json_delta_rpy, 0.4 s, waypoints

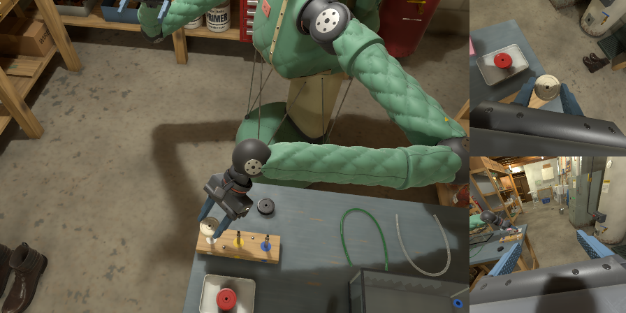R 622 3 1129, 63 76 -17, 77 -64 4, 110. L 704 608 933, 61 14 -78, 23 -97 0, 49. Camera 822 957 1742, -27 -51 -82, -88 47 0

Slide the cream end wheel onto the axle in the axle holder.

{"right": {"position": {"x": -0.1, "y": -0.2, "z": 0.1}, "rotation": {"roll": 0.1, "pitch": -0.1, "yaw": 0.0}}, "left": {"position": {"x": 0.5, "y": -0.1, "z": -5.0}, "grip": 0.35}}
